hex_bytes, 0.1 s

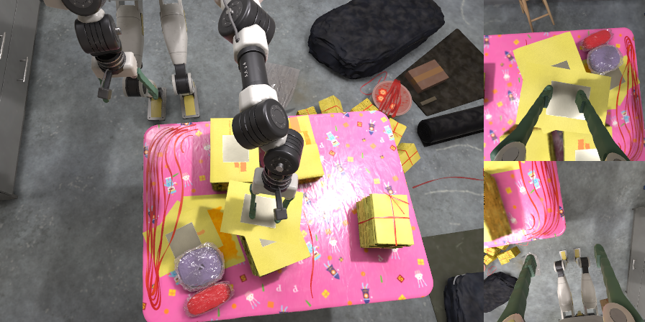R -285 827 492, 0 100 0, -100 0 -10, 124. L 100 843 154, -5 94 -34, -99 0 15, 50. Camera 1035, 4 94 33, 100 -4 0

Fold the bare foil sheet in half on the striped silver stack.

8008008008008008000007FD8178037F97E080097C
